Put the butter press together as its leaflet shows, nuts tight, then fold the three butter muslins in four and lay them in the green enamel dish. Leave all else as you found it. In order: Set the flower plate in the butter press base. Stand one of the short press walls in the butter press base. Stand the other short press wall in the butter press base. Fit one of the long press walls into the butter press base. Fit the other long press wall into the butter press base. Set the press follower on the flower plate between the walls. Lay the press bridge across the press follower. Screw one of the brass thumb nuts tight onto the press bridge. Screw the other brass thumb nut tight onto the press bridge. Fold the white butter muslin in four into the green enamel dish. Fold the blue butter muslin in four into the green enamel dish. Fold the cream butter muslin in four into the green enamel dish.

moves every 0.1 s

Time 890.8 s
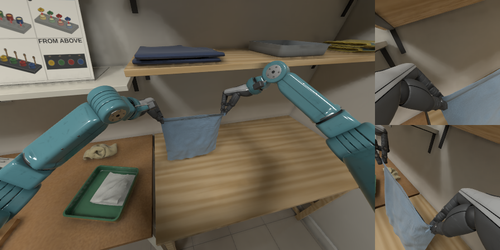C538 R539572367471594482439497579000t509545624i517551626m506545563e602555301 L473571352541588523514519403000t515460626i516446626m506455563e403566277 E488538

hold
hold
hold
hold
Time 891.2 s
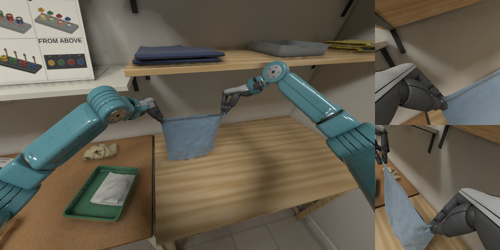C538 R539572367471594482439497579000t509545624i517551626m506545563e602555301 L473571352541588523514519403000t515460626i516446626m506455563e403566277 E488538

hold
hold
hold
hold
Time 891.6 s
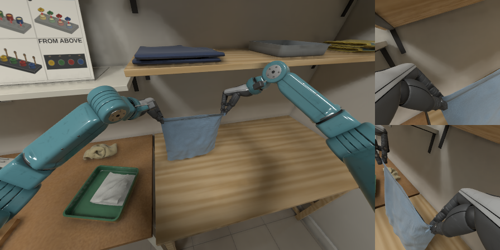C538 R539572367471594482439497579000t509545624i517551626m506545563e602555301 L473571352541588523514519403000t515460626i516446626m506455563e403566277 E488538

hold
hold
hold
hold
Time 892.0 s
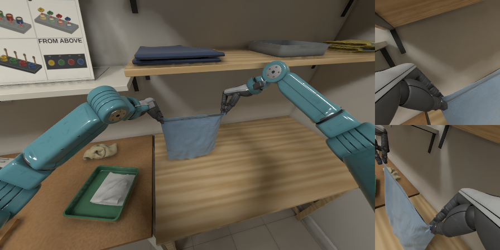C538 R539572367471594482439497579000t509545624i517551626m506545563e602555301 L473571352541588523514519403000t515460626i516446626m506455563e403566277 E488538

R499503501501500500500 L498504501
R499505499501500501500 L498507499499500500500
R501509495501501502500 L499510495
R503509491503502502500 L502510490498501500500
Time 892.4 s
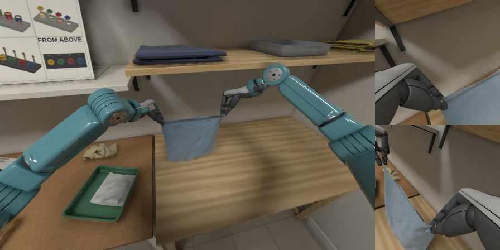C538 R539574365470594483440495580000t509545624i517551626m506545563e605556298 L473574351541588522514518403000t515460626i516446626m506455563e403567275 E488538

R504511489503502502500 L503513488
R503513487503502502500 L503515487498500501500
R504515483503503503500 L504516482500500501500
R506516479503503503500 L505515478501500500500
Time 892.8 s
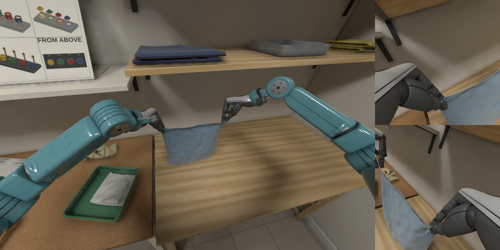C538 R540580360466593488443489581000t509545624i517551626m506545563e612559291 L475580344541589520513517402000t515460626i516446626m506455563e402571273 E488538

R506516476503502502500 L505515477502499500500
R506515476502502501500 L505515477
R506515476 L505515477
R506514476 L505514477500500500500
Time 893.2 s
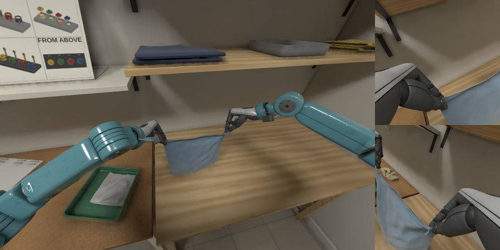C538 R542586350464593492445486583000t508546624i517549625m506545563e620558281 L477586335540589523514519403000t515460626i516446626m506455563e400577268 E488538

R506514476 L505514476e496508491
R506514477 L505514476
R505515477499499500500 L505514477
R505515477 L505515478498501500500
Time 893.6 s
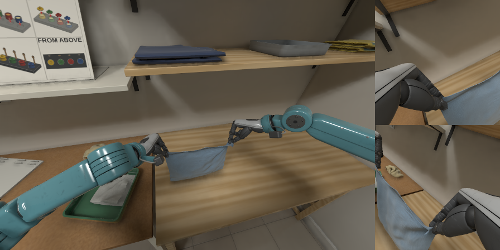C538 R544592340464593492445486582000t508546624i517549625m506545563e626553272 L479592325540589523514519403000t515460626i516446626m506455563e399582264 E488538

R505515477498499499500 L505516478
R506516478 L505516478498501500500
R505516479498499499500 L505516478498501500500
R505517479498499498500 L505517479497501500500
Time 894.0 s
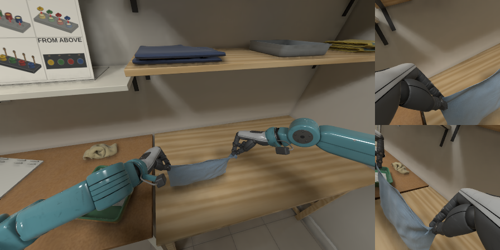C538 R547599330465593490444488582000t508546624i517549625m506545563e629548266 L481599315541589520512516402000t515460626i516446626m506455563e399586260 E488538

R505518479498499498500 L504517480497501500500e498507491
R505518479498499498500 L504518480497502500500
R505518480498499498500 L504519480496502500500
R505519481498500499500 L505519480496502500500
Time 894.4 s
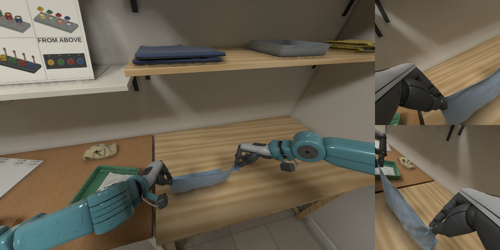C538 R549607321468594487442492581000t508546623i517549625m506545563e631543263 L483607306542590515510511401000t515460626i516446626m506455563e399590255 E488538

R504520482497499499500 L504520481497502500500
R504520482497499498500 L504520483497501500500
R503519484498499498500 L503519485497501500500
R503517486 L503517487497501500500
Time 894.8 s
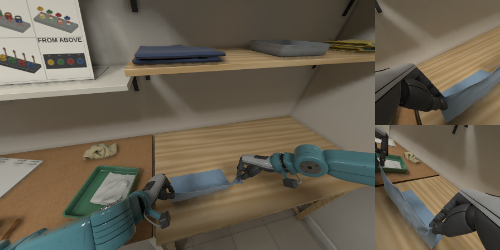C538 R550615313470594483441496581000t508546623i517549625m506545563e631542261 L485615299542590510508507401000t515460626i516446626m506455563e399594250 E488538

R503515489499499499500 L502515489497501500500
R502512492498499499500 L502512491498501500500e498501495
R502510494 L501509494499501500500
R502507495499500499500 L501507496499501500500
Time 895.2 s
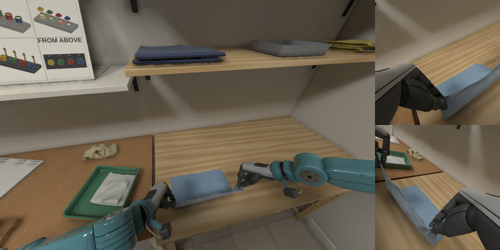C538 R551621309471594481441498580000t508546623i517549625m506545563e631543261 L486621295542590507507504400000t515460626i516446626m506455563e398595247 E488538

R501504497 L500504497
hold
hold
L500500500
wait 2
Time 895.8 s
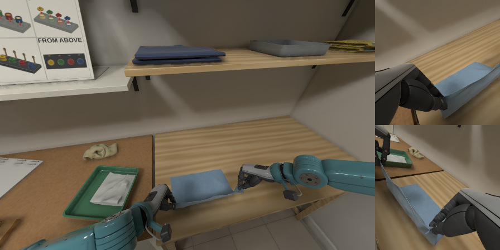C538 R552622309471594481441499580000t508546623i517549625m506545563e631543261 L486622294542591506506503400000t515460626i516446626m506455563e398596247 E488538

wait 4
R500501503 L499500503499500500500
R499502506499500499500 L499501506
R499503510498499498500 L498502510498501500500
R499504512497499497500 L498502513497502500500
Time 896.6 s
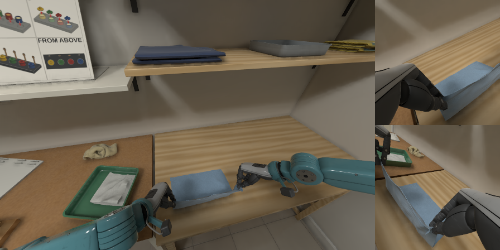C538 R551623311473594479440500580000t508546623i517549625m506545563e631546262 L486623296542591504506501400000t515460626i516446626m506455563e398595248 E488538

R498506515497498497500 L497503517496502500500
R497508517496498497500 L497505519496502500500
R497509519496498497500 L496507520497502500500
R497509519496498496500 L496508521497501500500
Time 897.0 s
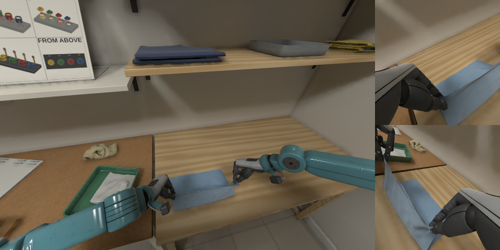C538 R550626318477593473438508578000t507546623i517549625m506545563e628555267 L485625304542591498503496400000t515460626i516446626m506455563e398592251 E488538

R497509519497498496500 L496509521497501500500
R497510519497499497500 L496510521497501500500e501493510
R498511518496499497500 L496511520497502499500
R498512518496498497500 L496512519497502499500
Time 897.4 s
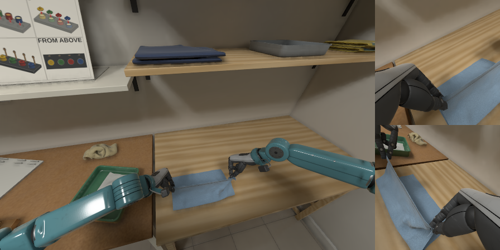C538 R549630325482593467437515576000t506550622i518542622m506546562e622565274 L484629312543590492501491400000t515460626i516446626m506455563e399590255 E488538

R498513517496498496500i504478486e485514517 L496513519497501500500
R496513516496498497500t510521490i503486491 L497513518497501500500
R496514516497498497500t510521490 L497514517498501500500
R497515515497498497500t509514494i501493496 L497515517498501500500
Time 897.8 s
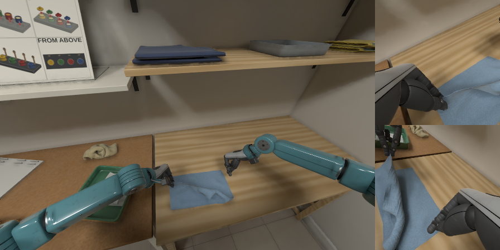C538 R548636332487591461435522573000t508553621i519537620m506546562e615571281 L482635320543590488499487401000t515460626i516446626m506455563e401589258 E488538

R497515515496499497500t507490504i497514506m500498504 L497516516497501500500
R497515515496499497500m500497507 L497516516497501500500
R497515515496498496500t507492503i498511504m500498508 L498515517498502500500
R497514515497498496500i499509503m500499508 L497515516498502500500
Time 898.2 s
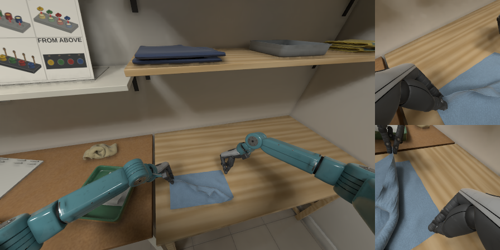C538 R547642338493589455435530570000t507548622i518543623m506544567e607576287 L481641327542589483497483402000t515460626i516446626m506455563e405589262 E488538

R498514514497498497500t507495502m500500506 L498515515497501500500
R498513513497498497500 L498515514497501500500
R498512511497499497500i500508502m500500502 L499513512498501500500
R498510509497499497500t506494503 L498512510498501500500
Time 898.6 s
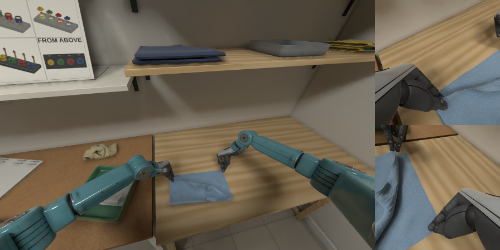C538 R546648344498587450434536566000t507548622i519543623m506544573e598579293 L480647332542588478495479402000t514460626i516446626m506455563e409589265 E488538

R499507506497499498500m500500501 L499509507498501500500
R499505504498499499500t505495502i500508503 L499506505
L499503502499500500500
hold
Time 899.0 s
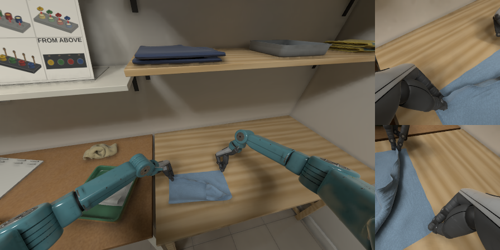C538 R546650346500585448434539564000t508547623i519544623m506544574e594580295 L480650334542587476494476403000t514460626i516446626m506455563e412589267 E488538

Ri500507502
R500500501500500499500i501507502
hold
R500500500t504496501
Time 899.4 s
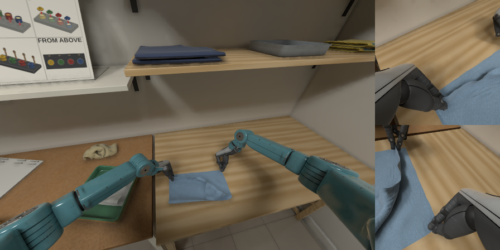C538 R546650346501585448434540564000t508547623i520544623m506544574e593580296 L480650334542587476494476403000t514460626i516446626m506455563e412589267 E488538

Rt503496501
hold
Ri501508503
R501500500
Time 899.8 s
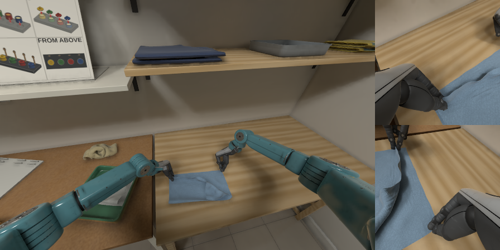C538 R546650346501585448434540564000t509546622i520546624m506544574e594580296 L480650334542587476494476403000t514460626i516446626m506455563e412589267 E488538

Rt503496501
Rt502498501i501503501
Rt502507498i502492497m500500499
Rt503519493i503480491m500500497
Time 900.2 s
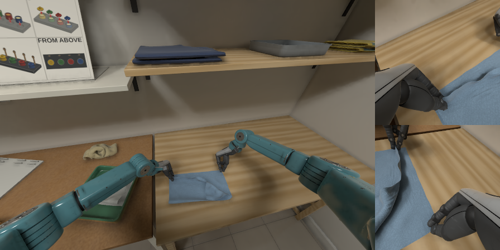C538 R546650346501585448434540564000t510546623i522548625m506544573e594580295 L480650334542587476494476403000t514460626i516446626m506455563e412589267 E488538

Rt504516494i500493497m500500498
Rt523519491i502513504m499500515
Rt540527483i503550504m498524546
Rt543534471i505579488m497575549
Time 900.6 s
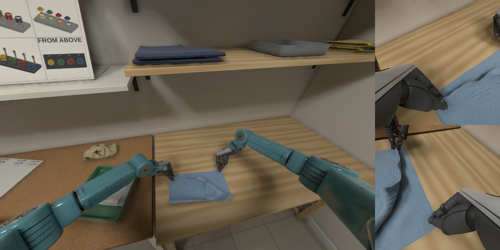C538 R546650346501585448434540564000t528562617i524574630m505551604e594580295 L480650334542587476494476403000t514460626i516446626m506455563e412589267 E488538

Rt538539461i510585470m499606517
Rt511533461i508559467m500585485
Rt500520476i503526479m500567473
Rt499509490i497502498m498544478
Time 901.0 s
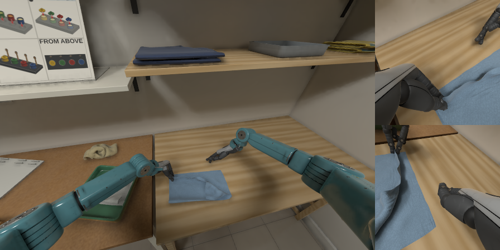C538 R546648347499587450434537565027t553602574i530641600m512646610e595579296 L480650335542587476494476403000t514460626i516446626m506455563e412589268 E488538

Rt500497505i492479517m496496501
Rt499480512i488447527m494431519 L500499501
Rt488465513i491425520m493398492
Rt475455504i495438507m494405464
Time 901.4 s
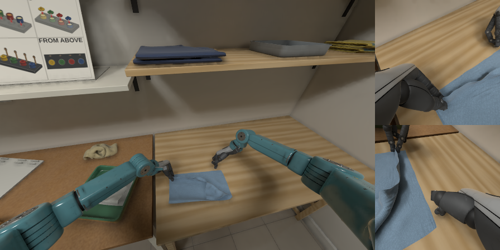C538 R546650346499586449434538565000t546578587i518574629m507567614e595579295 L480650335542587476494476403000t514460626i516446626m506455563e412589267 E488538

Rt472460495m497453454
Rt481474496i500488498m500490478
Rt491489496m501498493
Rt496497498m501500495
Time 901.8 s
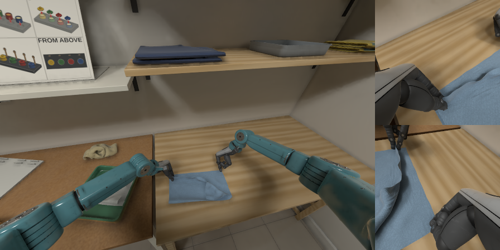C538 R546650346501585448434540564000t523546582i518553626m506543577e594580295 L480650335542587476494476403000t514460626i516447626m506455563e412589267 E488538

Rt497498498i500494498m501500496
R500499500t498498499i499495498
R499497499500498500500
R498495499500497499500i500498499
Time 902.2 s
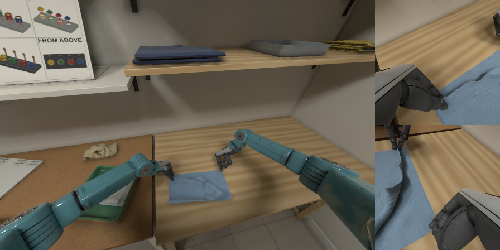C538 R546649346502585448433540563000t521544581i517548624m506543575e594579296 L480650335542587476494476403000t514460626i516447626m506455563e412589267 E488538

R497493499501495498500i500497499
R495491498501494498500
R493489497501492497500
R492488496501491496500
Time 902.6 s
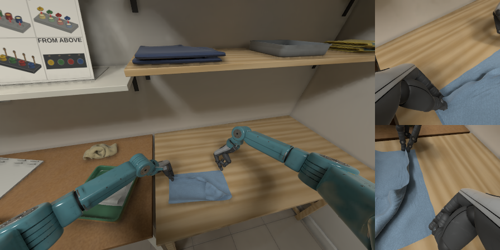C538 R544645345510586450429542557000t521544581i518546623m506543574e593578297 L480650334542587476494476403000t514460626i516447626m506455563e412589267 E488538

R490488496501489496500
R489488495501488496500i500501500
R488489494501488496500
R487492493501489496500i500500501
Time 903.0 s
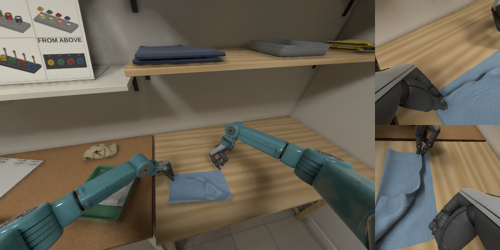C538 R540640342524586454423545545000t521544581i518546623m506543574e591576299 L480650334542587476494476403000t514460626i516447626m506455563e412589267 E488538

R486494492502489496500
R484494491503489496500
R483494490504489495500
R482495490503489495500i500501500e491496507
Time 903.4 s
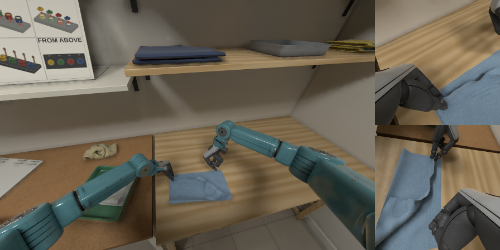C538 R533638339536586463420549534000t521544581i518546624m506543574e588575301 L480650334542587476494476403000t514460626i516447626m506455563e412589267 E488538

R481496489503489496500
R480496489503489496500i499502501
R480497488503489496500
R481499488503489496500
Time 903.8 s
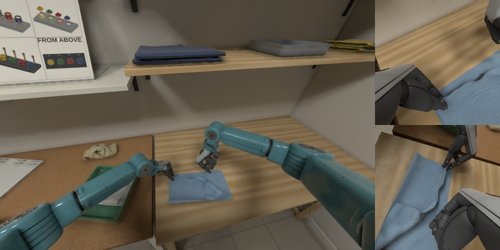C538 R525636334547585474418552523000t521544581i517548625m506543574e583575304 L480650334542587476494476403000t514460626i516447626m506455563e412588267 E488538

R481500488503489496500
R480503488504489496500
R480507487504489497500
R482512487504489497500
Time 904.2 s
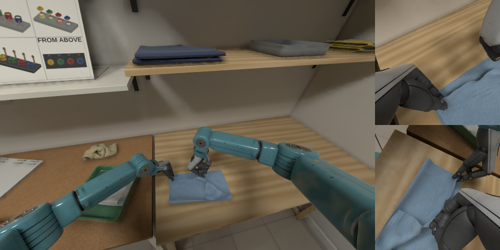C538 R517638329554583487418556513000t521544581i517548625m506543574e576576305 L480650334542587476494476403000t514460626i516447626m506455563e412588267 E488538

R487516489503490498500
R493519492502493498500
R498520495501496499500
R501519497
